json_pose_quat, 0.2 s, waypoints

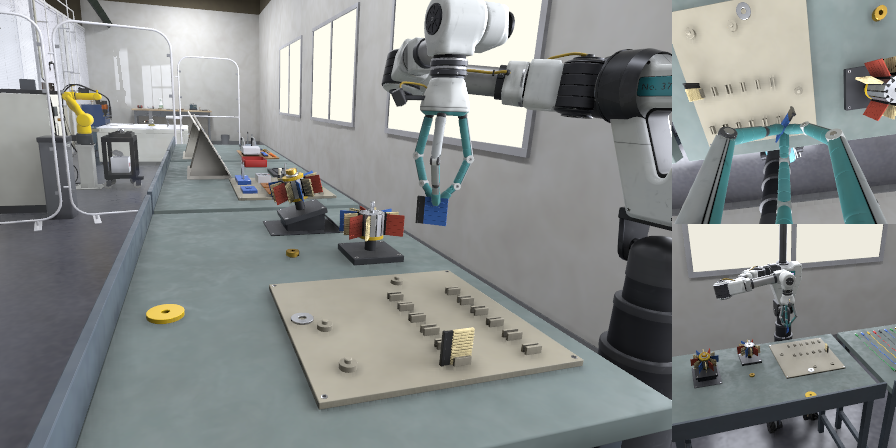R 413 -149 1025, 0 0 -100, -69 -72 0, 0, tips 0 -7 199, 4 3 199, -4 3 199. Base. Camera 884 510 1179, -38 -89 -25, -92 38 4
{"arm": {"position": [0.413, -0.149, 1.025], "rotation": [0.002, -0.927, 0.375, 0.001], "gripper": 0.000, "thumb": [0.000, -0.007, 0.199], "index": [0.004, 0.003, 0.199], "middle": [-0.004, 0.003, 0.199]}, "base": [0.000, 0.000, 0.000]}

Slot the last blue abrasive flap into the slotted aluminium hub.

{"arm": {"position": [0.415, -0.239, 1.033], "rotation": [-0.001, -0.836, 0.548, -0.001], "gripper": 0.015, "thumb": [0.000, 0.008, 0.193], "index": [-0.014, -0.009, 0.189], "middle": [0.014, -0.009, 0.189]}}
